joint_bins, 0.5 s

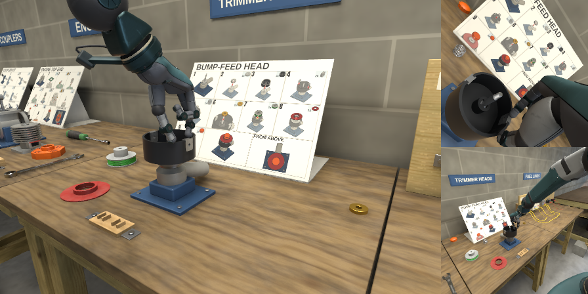R joints -10 16 114 10 -13, 595 101 143, 7 -13 -99, 94 35 3, 15, tips 15 25 124, 15 67 125, 6 43 74. Torso joints 610. Base. Camera 394 -363 263, 50 82 -29, 85 -53 -2

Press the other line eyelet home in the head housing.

128 119 125 140 128 42 128 128 128 128 129 128 128 128 128 128 128 128 128
